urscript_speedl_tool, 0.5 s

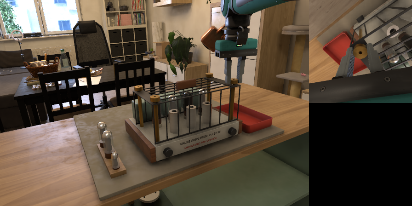R 239 183 673, 1 100 0, -100 1 -7, 26. Camera 399, -2 35 94, 100 6 0

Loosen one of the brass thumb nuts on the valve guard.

speedl(in_tool([-0.001, 0.000, 0.000, -0.01, 0.02, -2.09]), a=5)
rq_move(228)
